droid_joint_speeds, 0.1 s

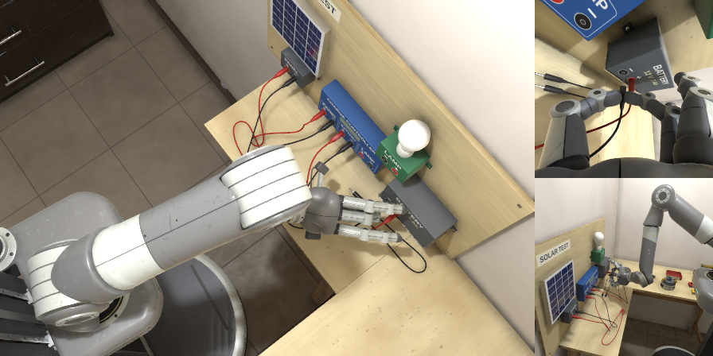R joints 15 54 14 131 52 -92 47, 632 -122 134, 82 -44 -37, 6 -58 81, 3, tips 0 -16 159, 30 91 178, 0 11 161, -30 91 177. Torso joints 844. Base. Camera 272 -275 1388, 15 26 -95, 85 -52 0

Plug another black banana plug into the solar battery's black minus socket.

[-0.01, 0.00, 0.00, -0.01, 0.01, 0.00, 0.00, 1.00, 0.000, 0.000, 0.000, 0.000, 0.011, 0.000, 0.000, 0.000, 0.000, 0.000, 0.024, -0.005, 0.000, 0.000, 0.000, 0.00]
